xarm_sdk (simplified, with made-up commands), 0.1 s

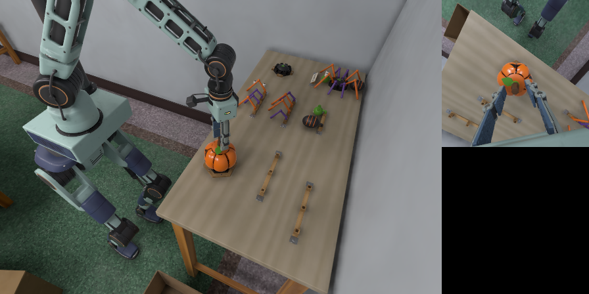R 483 147 948, 0 1 -100, -76 65 1, 50. Base. Camera 720 -367 1569, -27 59 -76, 90 43 1
arm.set_servo_cartesian([483.3, 147.0, 948.1, 179.6, 0.7, -130.4])
arm.set_gripper_position(309)
base.move(0.0, 0.0, 0.0)

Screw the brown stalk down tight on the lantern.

arm.set_servo_cartesian([483.3, 147.0, 979.1, 179.7, 0.8, -130.4])
arm.set_gripper_position(432)
